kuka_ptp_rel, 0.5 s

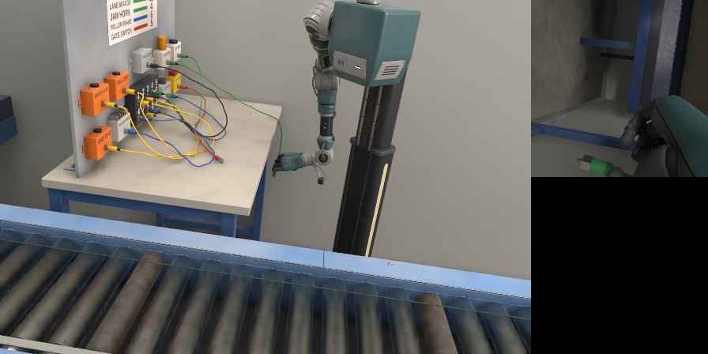R joints -43 27 -34 54 -88 -74 113, -52 -443 638, 1 -82 -57, 99 -6 11, 13, tips 17 28 106, 17 67 108, 6 44 74, -10 40 66, -22 39 59. Torso joints 803. Base. Camera 1139 989 1486, -56 -71 -43, -81 58 9

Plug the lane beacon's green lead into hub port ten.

PTP_REL {A1 6.39, A2 -3.79, A3 -1.34, A4 -13.77, A5 -2.64, A6 -1.67, A7 5.47}
GRIP(12.6)
